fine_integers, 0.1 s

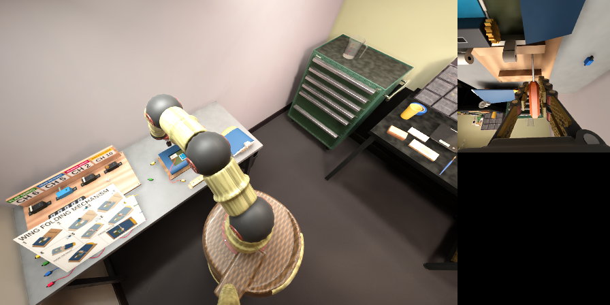R 619 -318 81, -19 -67 -71, 96 -26 0, 23. Base. Camera 23 134 1046, 31 -42 -85, -80 -59 0
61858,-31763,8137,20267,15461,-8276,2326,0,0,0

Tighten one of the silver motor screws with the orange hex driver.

62096,-31109,8641,20709,15774,-7673,0,7,0,0
